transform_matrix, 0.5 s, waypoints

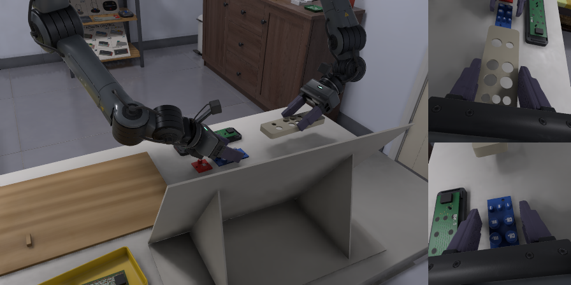R 345 -4 785, 33 75 -57, 92 -40 0, 58. L 426 181 824, -33 -75 -57, -92 40 0, 55. Base. Camera 763 -655 1316, -49 68 -55, 80 60 3
right matrix: 0.229 0.917 0.328 0.345 0.527 -0.400 0.750 -0.004 0.819 0.001 -0.574 0.785; gripper: 0.058
left matrix: -0.228 -0.918 -0.326 0.426 -0.524 0.398 -0.753 0.181 0.821 -0.001 -0.571 0.824; gripper: 0.055
base: 0.000 0.000 0.000

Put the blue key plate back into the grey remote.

right matrix: 0.229 0.917 0.327 0.344 0.528 -0.400 0.749 -0.005 0.818 0.001 -0.575 0.779; gripper: 0.054
left matrix: -0.228 -0.918 -0.326 0.426 -0.526 0.398 -0.752 0.181 0.819 0.000 -0.573 0.824; gripper: 0.045
